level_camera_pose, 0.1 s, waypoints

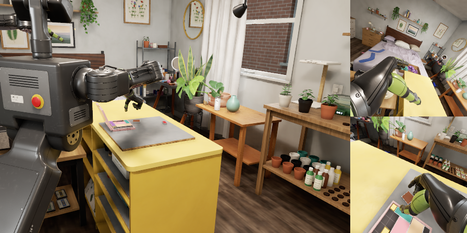R -237 412 1555, -26 90 34, 79 0 61, 38, tips 15 10 125, 15 84 125, 6 43 75, -10 40 66, -21 39 60. L -597 24 1421, 55 45 71, 74 12 -66, 96, tips 15 12 123, 21 -106 124, 4 -106 125, -13 -107 122, -28 -104 102. Base. Camera 511, 1 28 96, 100 -4 0
R441603639474590534579500561038t500500500i500500500m500500500r500500500l500500500 L351506605555545571574512434096t500500500i500500500m500500500r500500500l500500500 B500500500

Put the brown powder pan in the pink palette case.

R444607642479587545591500542039
